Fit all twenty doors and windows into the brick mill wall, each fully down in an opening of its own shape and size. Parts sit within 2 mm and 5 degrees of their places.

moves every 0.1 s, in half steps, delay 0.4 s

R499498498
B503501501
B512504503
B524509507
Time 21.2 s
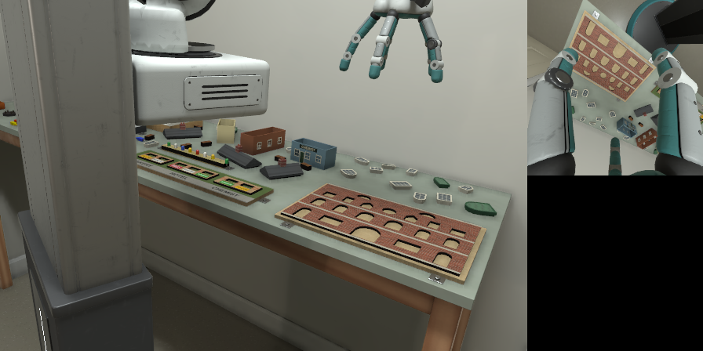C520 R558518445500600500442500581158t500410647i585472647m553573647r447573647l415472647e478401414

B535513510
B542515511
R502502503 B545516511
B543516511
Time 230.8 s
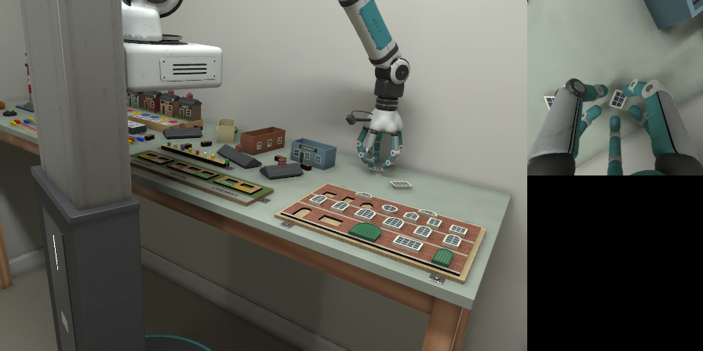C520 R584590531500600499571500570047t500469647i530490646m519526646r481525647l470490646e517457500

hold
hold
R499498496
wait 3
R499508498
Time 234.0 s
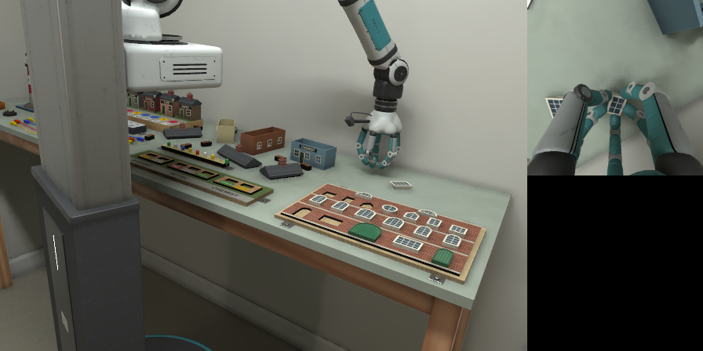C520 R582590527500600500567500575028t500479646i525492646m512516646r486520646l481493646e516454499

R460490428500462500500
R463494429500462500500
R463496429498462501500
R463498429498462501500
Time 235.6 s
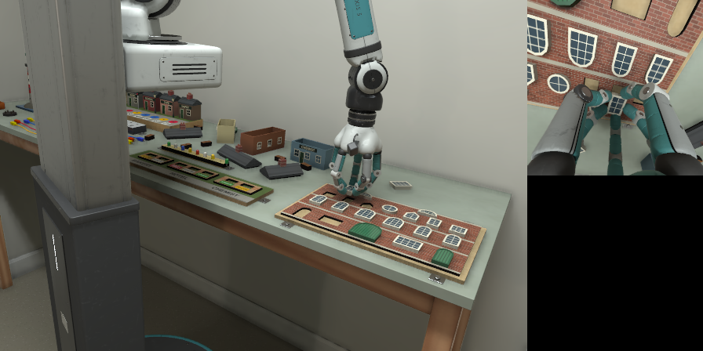C520 R553589472500600500471500596028t500479646i525492646m512517646r486520646l480494646e511434470

hold
R497504499
R497508499502502499500t500502500i496502499m498498499r503497499l502501499
R500510500t500501500i499501500m499499500r501499500l501501500
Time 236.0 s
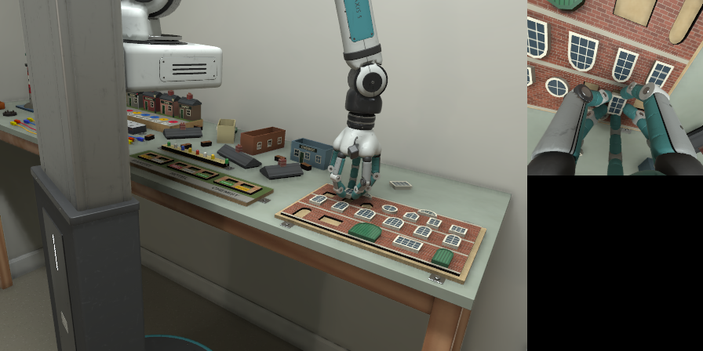C520 R553590471499600500469500595028t500479646i525492646m512517646r486521646l480494646e511434469

R499508498t500499500i501500500m500501500r500501500l499500500
R499506498
R497504499t500499499m501501499r500501499
Rt500498500i501499500r499501500l499500500
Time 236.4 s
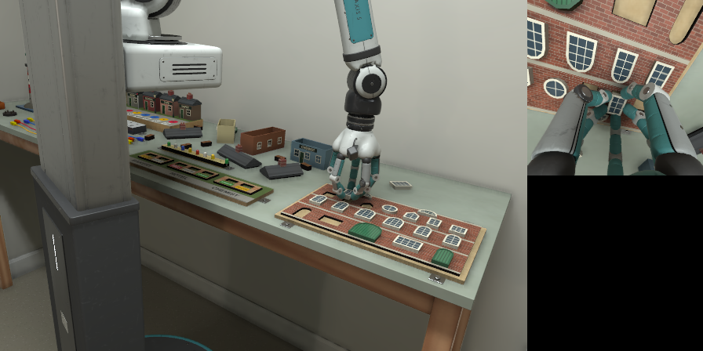C520 R553591471500600500470500595028t500479646i526492647m512517646r486521646l481493646e512435469

Rt500496500i503499500m502502500r498503500l497499500
Rt500493500i507498500m505506500r496505500l492497500
Rt500494500i506498500r497503500
Ri503499500
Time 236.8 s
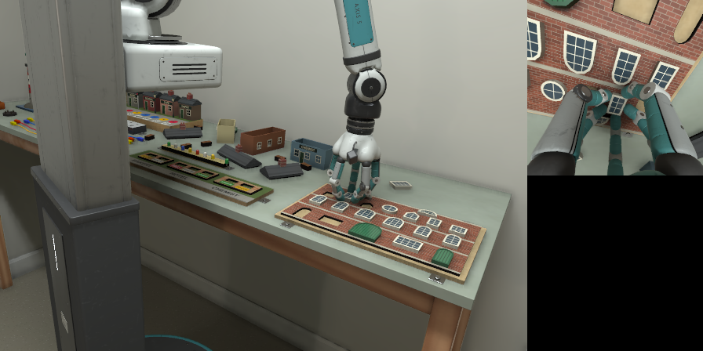C520 R553593471500600500470500595031t500478646i527492647m513518647r485522646l480493647e513436469

Rr500499500
Ri499500500
R499490498
R497482502i498500500
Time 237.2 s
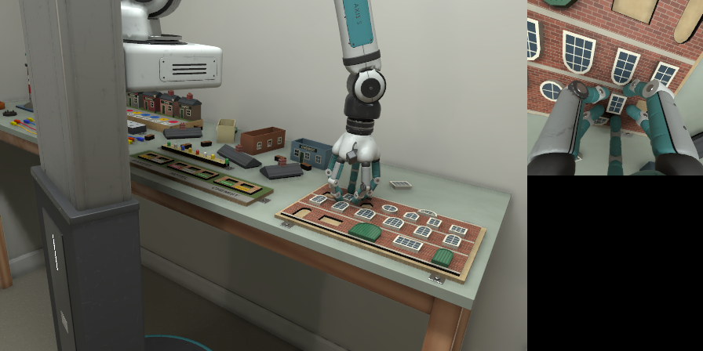C520 R553593471500600500470500595042t500471646i532490647m516522646r482526646l474491646e513436469

R490472514i498500500
R482466530500502500500t500497500i500499500m502502500r498502500l497499500
R466468553500504500500t500494500i503499500m503505500r497504500l494498500
R454476574500506500500
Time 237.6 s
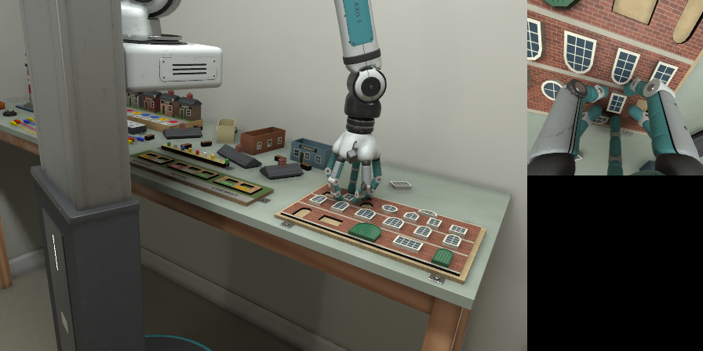C520 R553592471500600500470500595044t500470646i532490647m518524646r482525646l472490647e512436469

R446484586500508500500l497499500
R443488590500508500500
R443488593500508500500
R443488593500508500500
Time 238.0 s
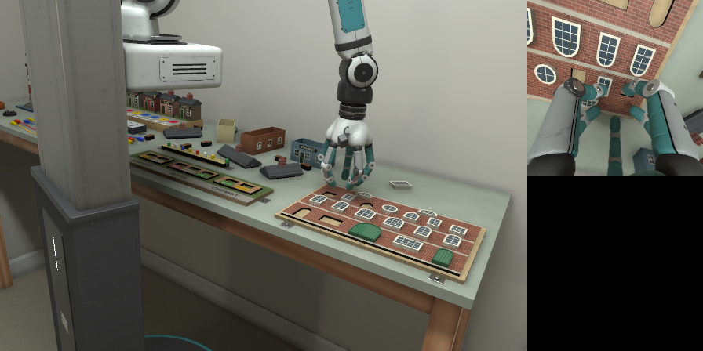C520 R548585479500600500472500596051t500466646i532489647m520527646r480527646l468489647e508430473

R443486590503508501500
R443488590503508501500
R443488590501508502500
R445488592501508502500
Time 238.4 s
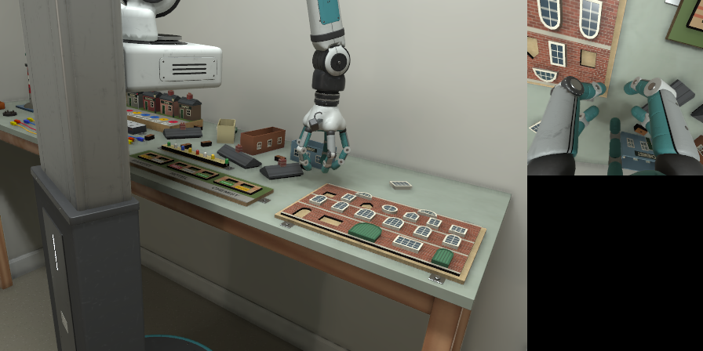C520 R536583499500600499478501597055t500464646i534489647m521529646r479529646l466489647e501426486

R445488592501508502500
R443488590502508499500
R443488590502508499500
R443488590501508502500
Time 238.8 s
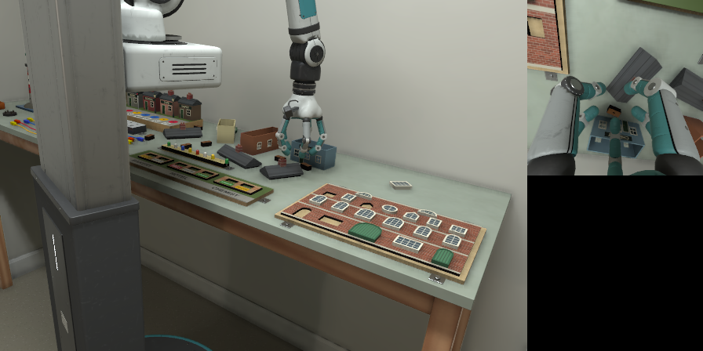C520 R524580519500600499484501599055t500464646i534489647m521529646r479529646l466489647e493423498

R446488591501508502500
R446490591501508502500
R445492589503508501500
R443494590503508501500
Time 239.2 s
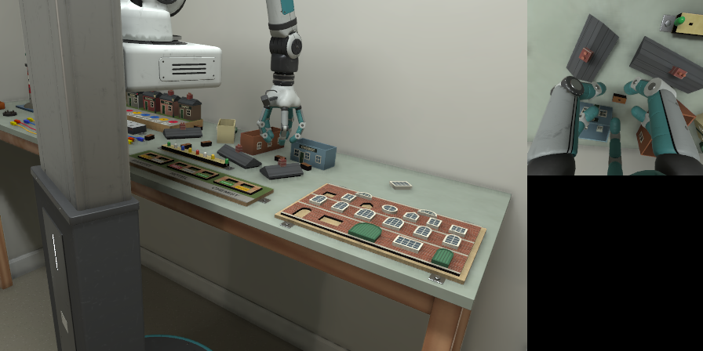C520 R512578539501600499490501599055t500464646i534489647m521529646r479529646l466489647e483423508

R443496590501508502500
R445496589501506502500
R446498591501506502500
R446498591503508501500
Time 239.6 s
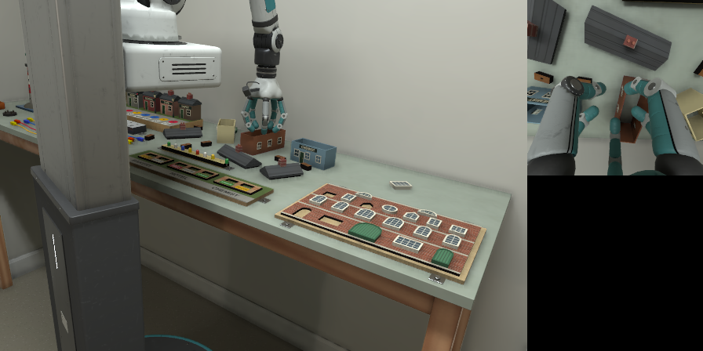C520 R500577560501600499496501600055t500464646i534489647m521529646r479529646l466489647e475424517

R443498590503508501500
R443498590500508500500
R443498590500508500500
R445498589501508502500
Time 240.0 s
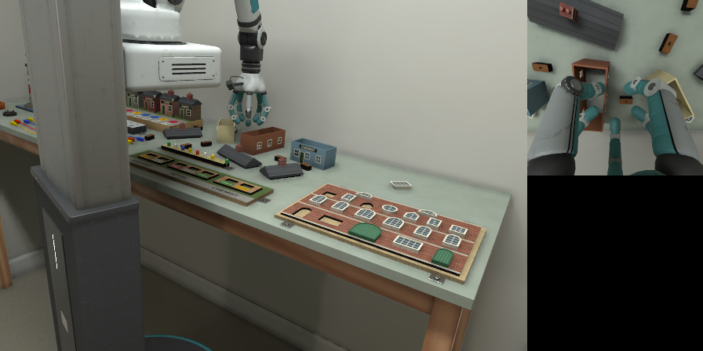C520 R488576580500600499501501600055t500464646i534489647m521529646r479529646l466489647e467428526

R445498589503508501500
R447500588503508501500
R451510583501506502500
R455522572500506500500
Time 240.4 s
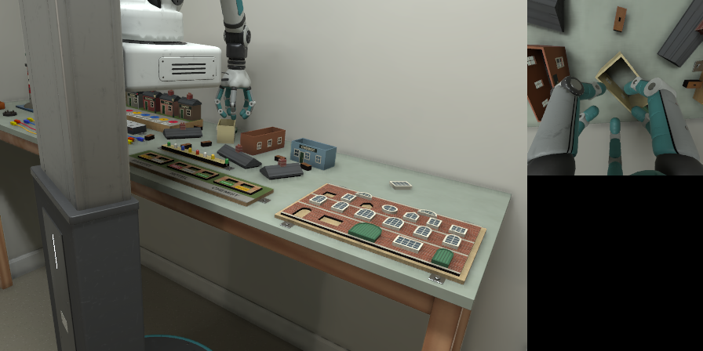C520 R476576600500600499507501600055t500464646i534489647m521529646r479529646l466489647e460435535

R466540553
R478550535503504501500
R488548518
R495536506
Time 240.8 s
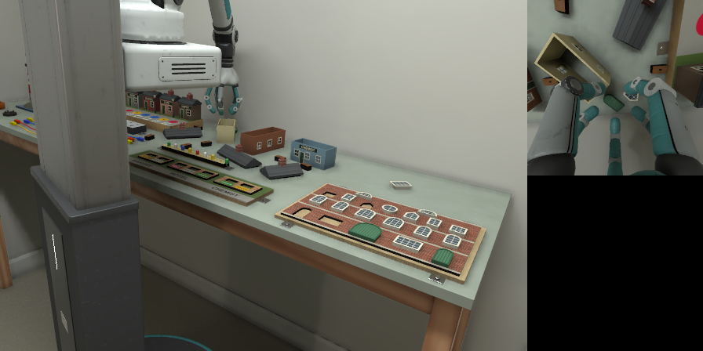C520 R465578619500600499513501599055t500464646i534489647m521529646r479529646l466489647e454445543

R498522501
R499510498
R501502497
hold
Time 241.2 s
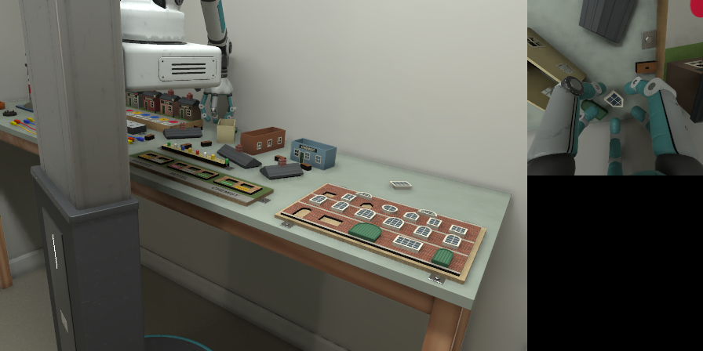C520 R460588626500600500515500599055t500464646i534489647m521529646r479529646l466489647e451458549

hold
hold
hold
hold
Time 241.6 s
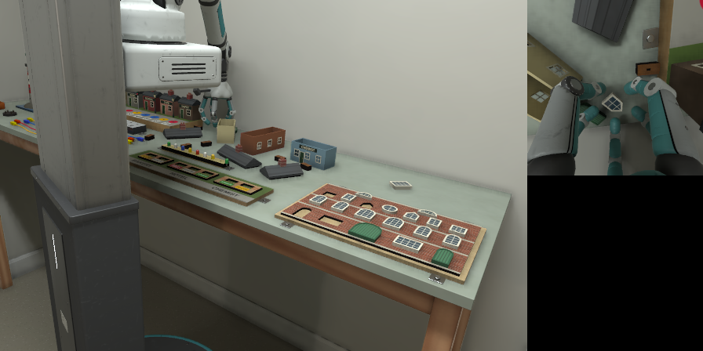C520 R460591627500600500515500599055t500464646i534489647m521529646r479529646l466489647e451460550

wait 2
R502504496
R502512496
R502516496500502500500
R501512497
R497504495
R492498488
R487496485
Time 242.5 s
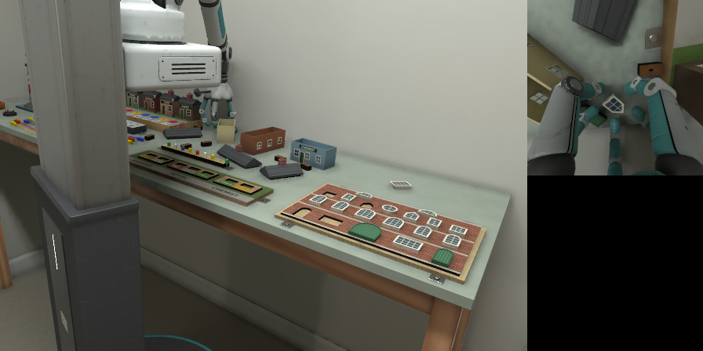C520 R461592626500600500515500599055t500464646i534489647m521529646r479529646l466489647e451461551

R485496481
R486498483
R488498486
R493494493
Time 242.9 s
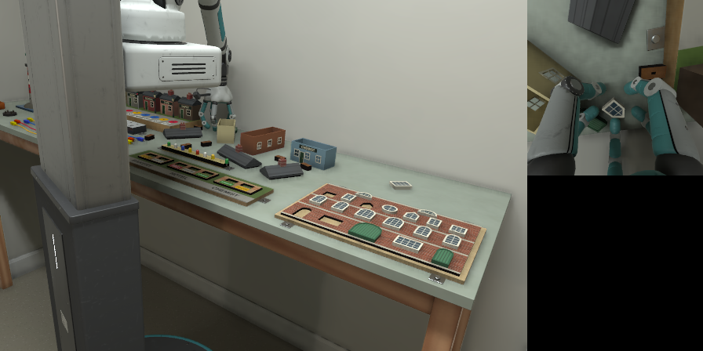C520 R460594626500600500516500599055t500464646i534489647m521529646r479529646l466489647e451462551

R498488497t500501500i498501500m500499500r501499500l501501500
R502480499500498500500t500504500i495502500m498496500r502496500l505502500
R504476499500496500500
R508482504500494500500t500504500i495502500m497497500r503496500l505502500
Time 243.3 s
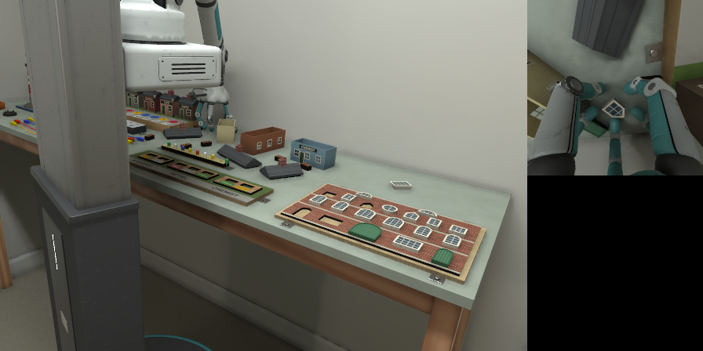C520 R457594623500600500516500599055t500464646i534489647m521529646r479529646l466489647e450460550

R509492506500494500500t500499500i499500500m499500500r501500500l501500500
R507498507500496500500t500503499i495502498m497496498r503497498l505501498
R505500504500496500500t500501500i499500500m500499500r500499500l501500500
R503502501t500499500i499500500
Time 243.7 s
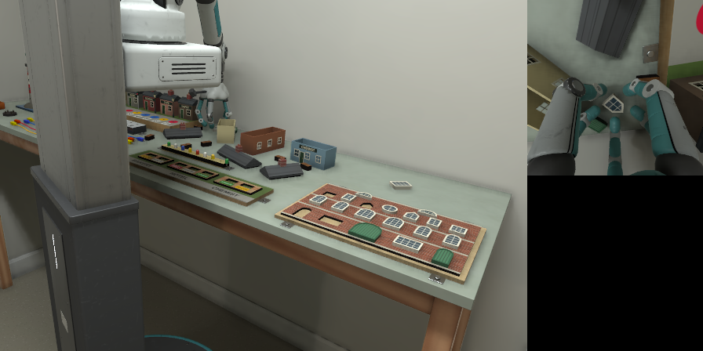C520 R457592623500600500515500599051t500467646i531490647m520527646r480527646l469490647e450457549

Rt500501500i496501499m498498500r502497500l503501499
Rr503497499
Rm498497499
Rt500500501i503499501m501501501r499502501l498499501
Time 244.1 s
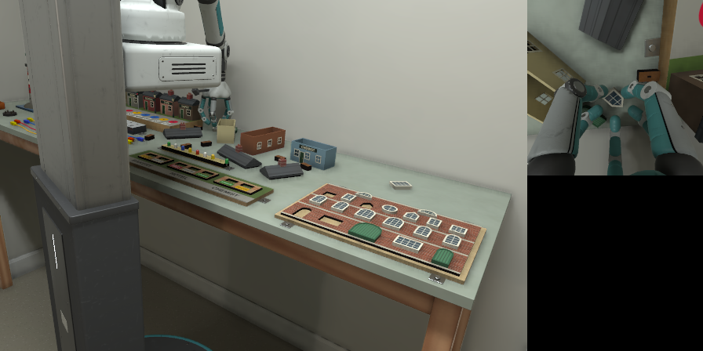C520 R459591625500600500511500599043t500470646i526491646m517524645r483524645l473491646e450459550

R501504497i502499501m500500501r500500501l499500501
R501512497t500502499i499500499m498498499r501498499l502501499
R501516497t500501500i502499501m501501500r499501500l498500501
R501514497t500501500i500500501m500500501r500500501l499500501
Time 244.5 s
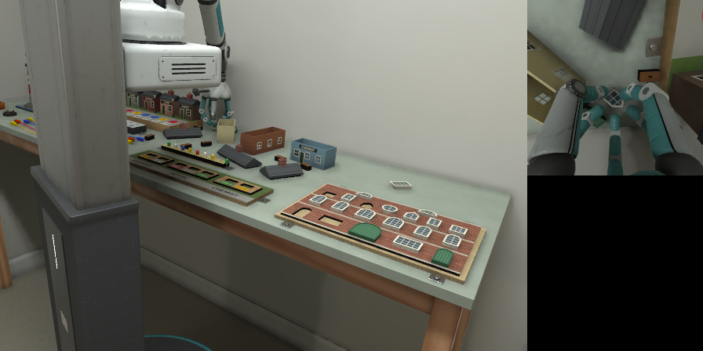C520 R459591625500600500511500599039t500470646i523492645m516522645r485521645l476492645e451459550

R501510497t500503501i498501501m499498501r501498501l502501501
R501504497t500504500i496502500
Rt500505500i495502500m497496500r503496500l505501500
R499498496t500505500i495502500m497496500r503496500l505501500
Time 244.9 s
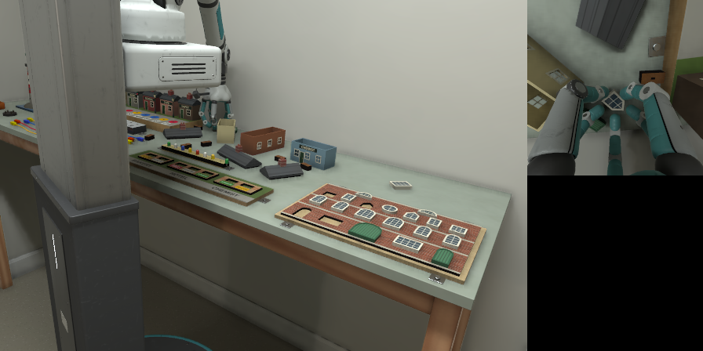C520 R459594625500600500511500599039t500471646i525492646m516522646r484522646l475492646e451461550

Rt500505500i495501500m497496500r503496500
Rt500501499i499500499m499498499r501499499l501500499
Rt500503498i495501497m496495497r503496497l505502497
R501492497
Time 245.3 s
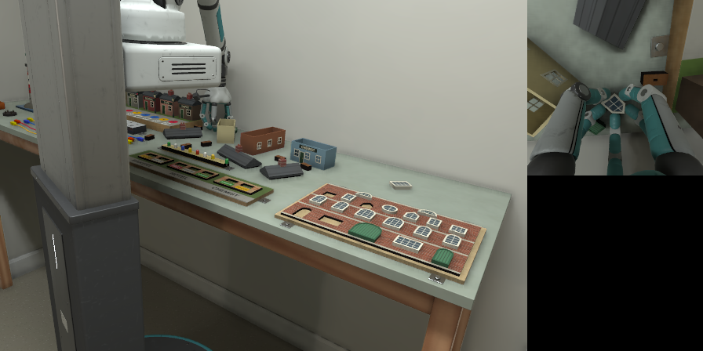C520 R459595625500600500511500599033t500475646i522493647m514520647r486519647l477493646e451462551

R501478497m497496498
R501458494
R504442488500502500500
R513430476
R524430464500504500500
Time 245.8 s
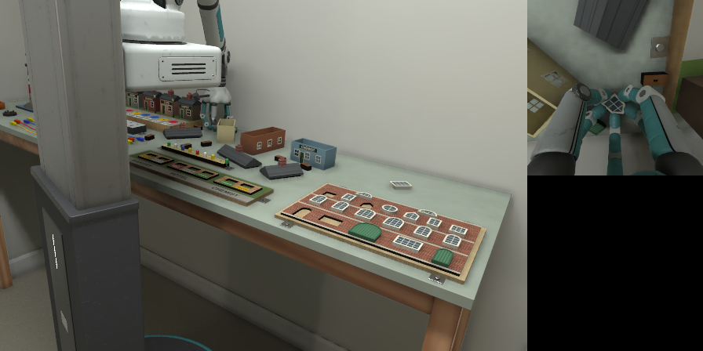C520 R459595625500600500511500599029t500476647i520493646m513518647r487518646l479493646e451462551

R534444444500506500500
R545460428500508500500
R553478415500508500500
R557490407500508500500l504501499
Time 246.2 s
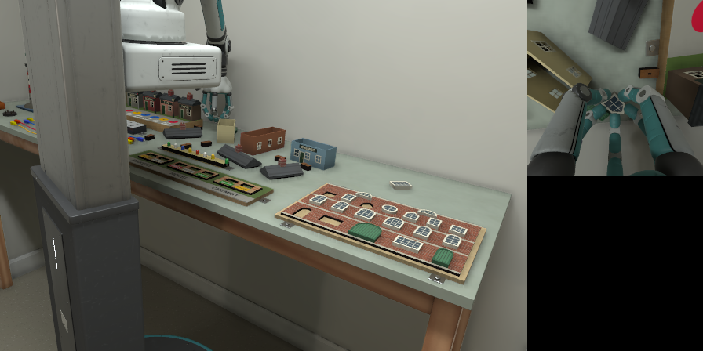C520 R461584622500600500511500599029t500476647i520493646m513518647r487518646l479493646e451452547

R559498403500510500500
R560498405499510498500
R560498405497510499500
R558498404498510501500
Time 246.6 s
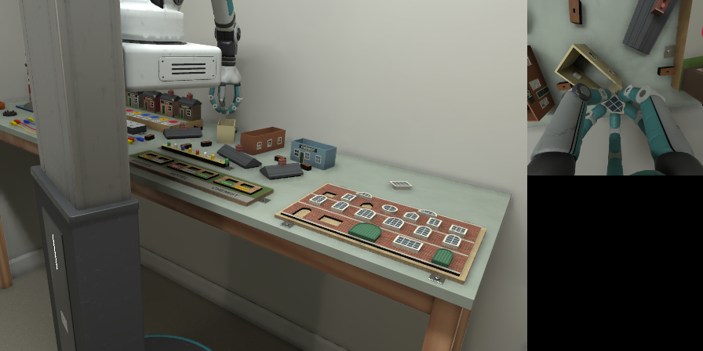C520 R468575611500600501516499599029t500476647i520493646m513518647r487518646l479493646e456439539

R558498404500510500500
R559498403499510498500
R559498403499510498500
R560498405500510500500
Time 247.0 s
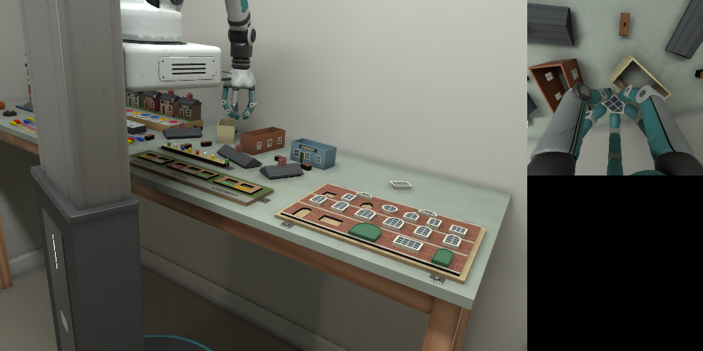C520 R483575588500600500524500597029t500476647i520493646m513518647r487517646l479493647e463430530

R559502406500510500500
R559504406499510498500
R558508404499510498500
R559510403499510498500
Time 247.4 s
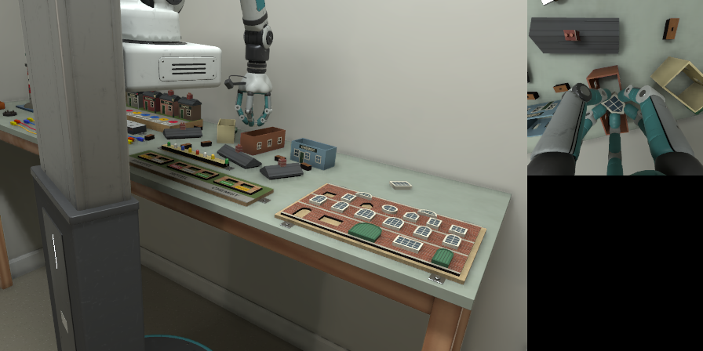C520 R496575568500600500531500595029t500476647i520493646m513518647r487517646l479493647e471425521

R559510403498510501500
R559510406500510500500i496501499r503498499l505501498
R559510406499510498500
R559510406499510498500
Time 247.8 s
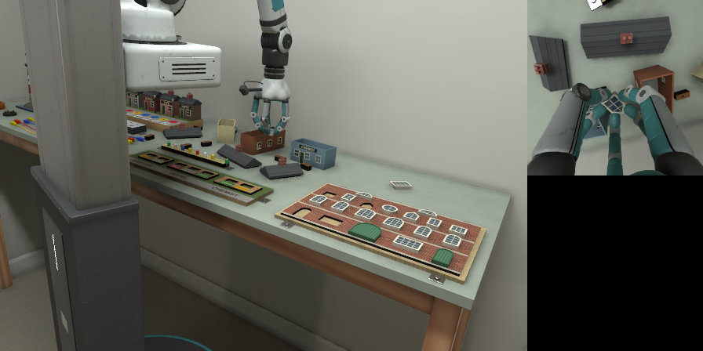C520 R508576548500600501538499592029t500476647i520493646m513518647r487517646l479493647e479422512

R559510406499510498500
R558510404499510498500
R560510405499508498500
R560510405500508500500
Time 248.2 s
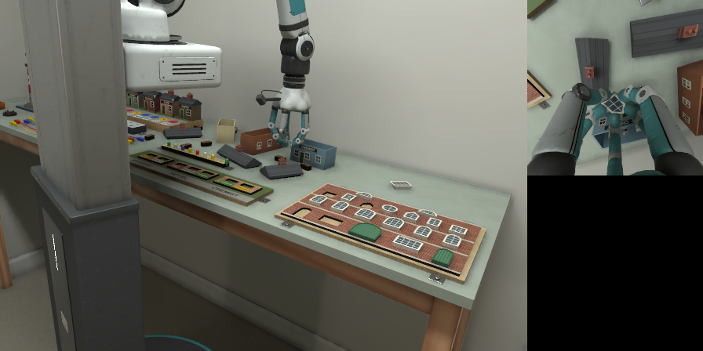C520 R521579528500600501545500589029t500476647i520493647m513518647r487518647l479493647e489423503

R559510406500510500500
R559510406497510499500
R559510406497510499500
R557510407499510498500
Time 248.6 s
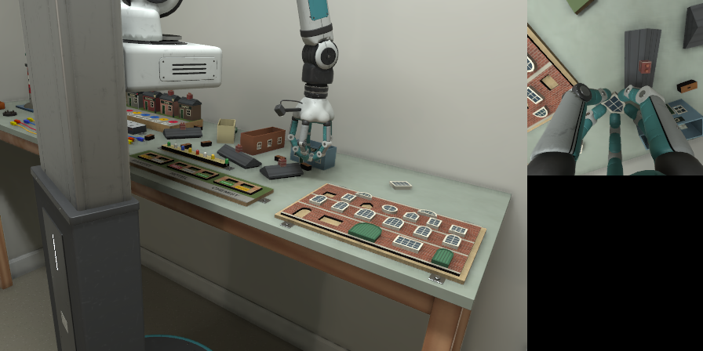C520 R534581508500600500551500586029t500476647i520493647m513518647r487518647l479493647e498425491

R557510407499510498500
R555512411499510498500
R548514423499508498500
R535516439500506500500
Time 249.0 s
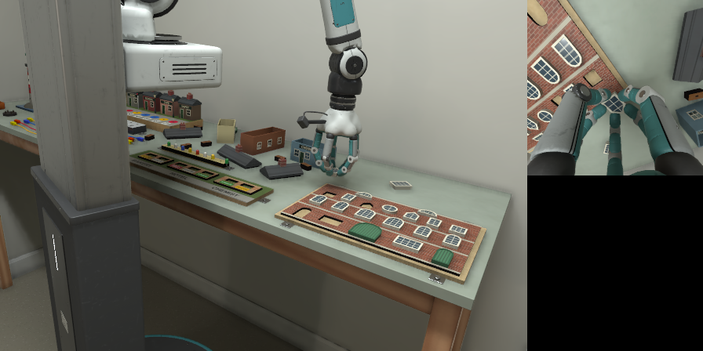C520 R547584487499600500557500582029t500476647i520493647m513518647r487518647l479493647e505429479

R519514465
R507510485499502498500
R501504497
hold
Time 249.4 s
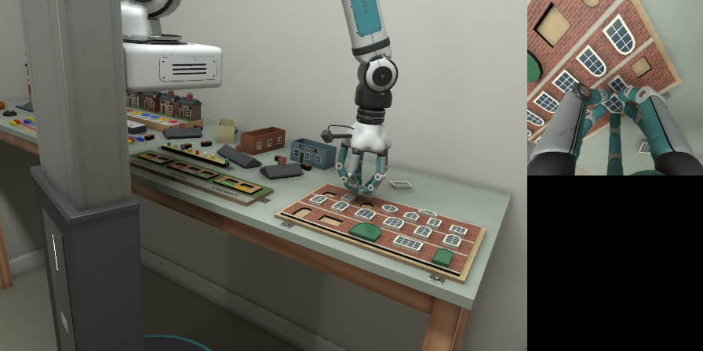C520 R559587469500600500563500578029t500476647i520493647m513518647r487518647l479493647e511434468

hold
hold
hold
R497500502
